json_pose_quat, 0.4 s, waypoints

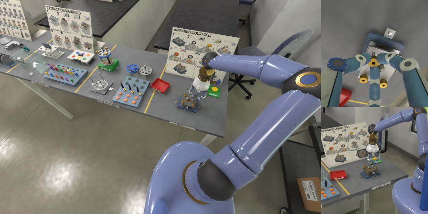R 508 35 81, -1 1 -100, -96 29 1, 13, tips 0 -15 147, 12 6 146, -13 8 146. Base. Camera 8 163 702, 52 10 -85, 18 -98 0
{"arm": {"position": [0.508, 0.035, 0.081], "rotation": [0.001, 0.597, -0.802, -0.008], "gripper": 0.013, "thumb": [0.000, -0.015, 0.147], "index": [0.012, 0.006, 0.146], "middle": [-0.013, 0.008, 0.146]}, "base": [0.000, 0.000, 0.000]}

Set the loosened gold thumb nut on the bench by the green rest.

{"arm": {"position": [0.524, 0.019, 0.094], "rotation": [0.003, 0.267, -0.964, -0.006], "gripper": 0.000, "thumb": [0.000, -0.003, 0.141], "index": [-0.002, -0.001, 0.139], "middle": [0.000, 0.000, 0.139]}}
